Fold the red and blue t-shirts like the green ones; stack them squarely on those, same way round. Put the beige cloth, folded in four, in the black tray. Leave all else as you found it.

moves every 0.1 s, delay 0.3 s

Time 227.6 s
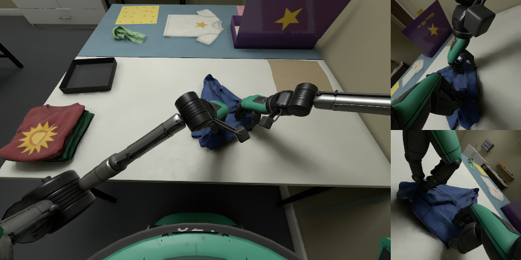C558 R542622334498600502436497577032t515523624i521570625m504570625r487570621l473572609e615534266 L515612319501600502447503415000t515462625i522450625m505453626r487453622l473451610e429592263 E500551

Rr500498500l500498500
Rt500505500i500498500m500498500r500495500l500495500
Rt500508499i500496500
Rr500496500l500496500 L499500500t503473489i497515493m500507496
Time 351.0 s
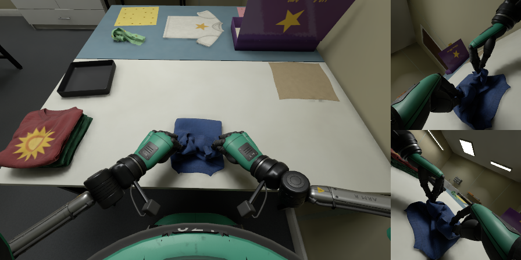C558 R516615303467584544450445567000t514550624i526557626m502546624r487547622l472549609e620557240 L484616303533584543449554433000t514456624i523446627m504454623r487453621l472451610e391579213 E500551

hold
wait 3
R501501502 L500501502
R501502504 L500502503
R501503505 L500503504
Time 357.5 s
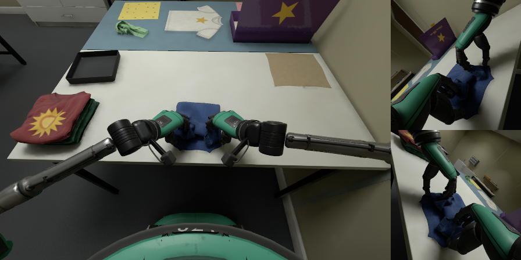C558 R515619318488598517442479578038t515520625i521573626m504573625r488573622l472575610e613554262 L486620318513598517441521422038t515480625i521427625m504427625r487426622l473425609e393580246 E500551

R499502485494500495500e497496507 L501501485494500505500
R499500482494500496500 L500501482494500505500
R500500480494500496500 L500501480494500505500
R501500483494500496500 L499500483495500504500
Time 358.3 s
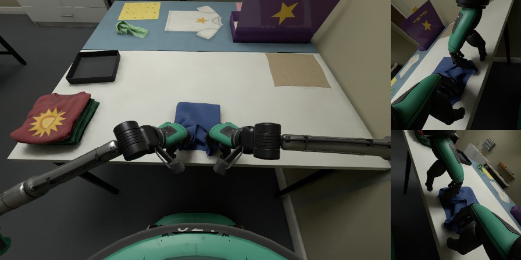C558 R515621305501600499440501580038t515520625i521573626m504573625r488573622l472575610e611552266 L485621305499600500439499421038t515480625i521427625m504427625r487426622l473425609e395581248 E500551

R504487502 L496487502499500501500
R504485502 L496485503
R504484503499500500500 L496483503499500501500
R504483504 L496483504
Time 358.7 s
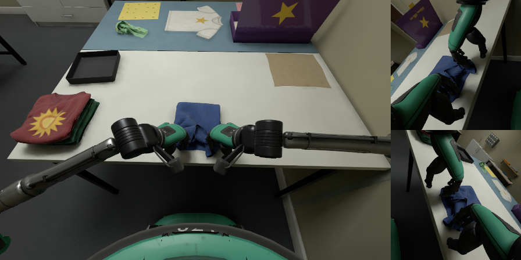C558 R516618303503600497440505580038t515520625i521573626m504573625r488573622l472575610e612551266 L484619303497600496439495421038t515480625i521427625m504427625r487426622l473425609e394580249 E500551

R504483505499500499500 L497483505
R504484506 L496484505
R503485505 L497485505
R502490503 L498491503499500501500
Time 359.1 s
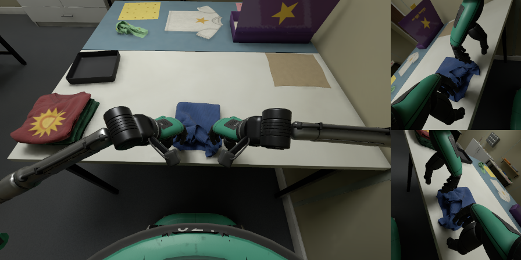C558 R518612304503600496440506580038t515520625i521573626m504573625r488573622l472575610e613548265 L482613305496600495439494421038t515480625i521427625m504427625r487426622l473425609e394578251 E500551

R501496501
L500499500
hold
hold
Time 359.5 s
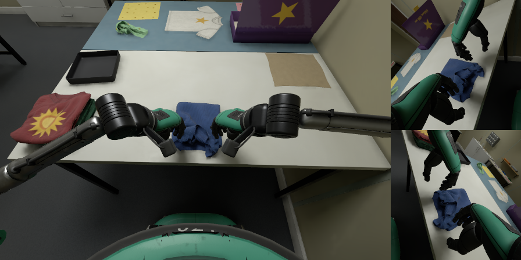C558 R519606306504600495440506580038t515520625i521573626m504573625r488573622l472575610e614545265 L481607307496600495439493421038t515480625i521427625m504427625r487426622l473425609e394577254 E500551

R503499501 L502498503499500500500t500505500i500494500m500495500r500494500l500494500
R506499502 L504496506498501501500t500511500i500489500m500489500r500489500l500489500
R509499504 L506494508498501502500t500511500i500488500m500489500r500489500l500489500
R511499504 L506494509497502503500
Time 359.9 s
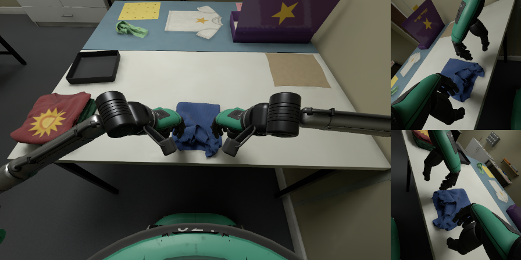C558 R520606306504600495440507580038t515520625i521573626m504573625r488573622l472575610e614545265 L481607307495600494439493421038t515480625i521427625m504427625r487426622l473424609e394577254 E500551

R512498505 L507494509497502503500m500497500
R513497505 L508495510496502503500
R514497505 L509495511496502503500
R515498505499500500500 L509495512496502504500
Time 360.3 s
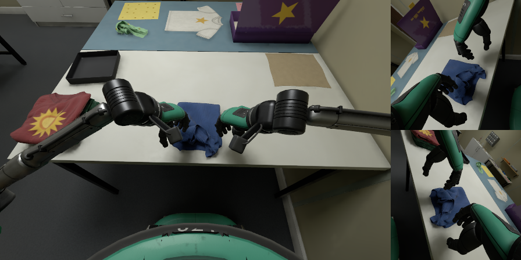C558 R523606308504600495440507580038t515520625i521573626m504573625r488573622l472575610e616544263 L483605310492599490438488422061t515491625i521415625m504415625r487415622l472412609e398578259 E500551

R515498506 L510496512496502504500
R515498506 L511497512495502504500
R514498505 L512498513495502504500
R514498505 L512498513495502504500
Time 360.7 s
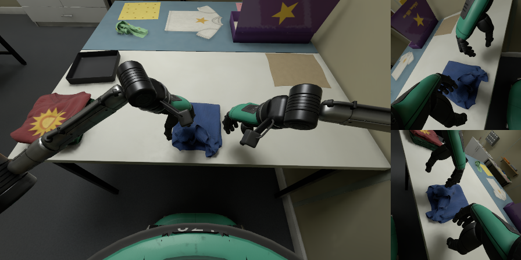C558 R529605310504600494440507580038t515520625i521573626m504573625r488573622l472575610e618542259 L487603314487598485437480425062t515492625i521414625m504415625r487414622l472412609e404578266 E500551

R513497505 L513499513496502504500
R512498504 L514500513496502504500
R509498504 L515502513496502504500
R508499503 L517504514496503503500
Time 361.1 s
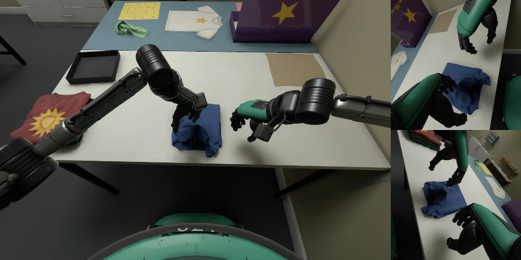C558 R535604312504600494440507580038t515520625i521573626m504573625r488573622l472575610e621540254 L492602320480596478436470429062t515492625i521414625m504415625r487414622l472412609e415576276 E500551

L517506513497502503500
L515508512497502503500
L512508509497502503500
L509509506498502503500
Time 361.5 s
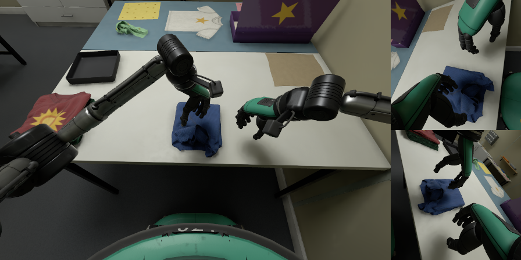C558 R538604314504600494440507580038t515520625i521573626m504573625r488573622l472575610e622539252 L497604324475593474435464433062t515492625i521414625m504415625r487414622l472412609e422575281 E500551

R500499500 L505509503499501502500
L502510502
L500510501
L500511500
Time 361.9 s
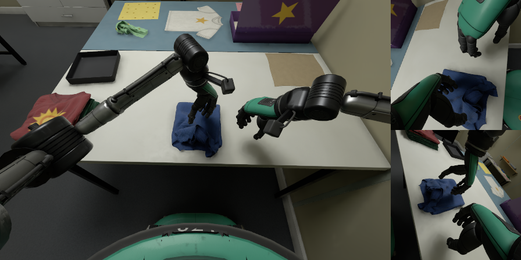C558 R539604314504600494440507580038t515520625i521573626m504573625r488573622l472575610e622539252 L502607328470591471436458436062t515492625i521414625m504415625r487414622l473412609e430573284 E500551

L499511500500500500500
L499510499
L498506497
L496503495
